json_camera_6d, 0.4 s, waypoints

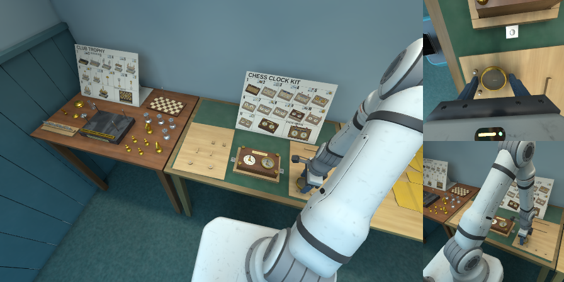R 403 182 794, 1 61 79, 30 -76 58, 70. Base. Camera 764, 0 -61 -79
{"arm": {"position": [0.403, 0.182, 0.794], "rotation": [-0.955, -0.232, 0.185, 0.297, -0.757, 0.582], "gripper": 0.070}, "base": [0.000, 0.000, 0.000]}

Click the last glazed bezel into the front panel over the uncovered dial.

{"arm": {"position": [0.403, 0.182, 0.794], "rotation": [-0.955, -0.232, 0.185, 0.297, -0.757, 0.582], "gripper": 0.048}, "base": [0.000, 0.000, 0.000]}
